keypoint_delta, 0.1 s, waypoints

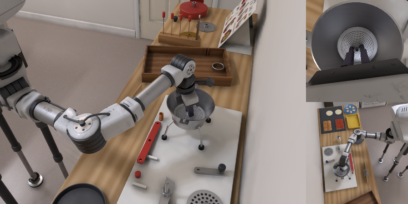R 143 726 716, 20 98 5, 26 0 -96, 19. Base. Camera 1671, 0 69 73, 100 0 0

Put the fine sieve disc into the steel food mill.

R500512500505500482495500518 B500500500
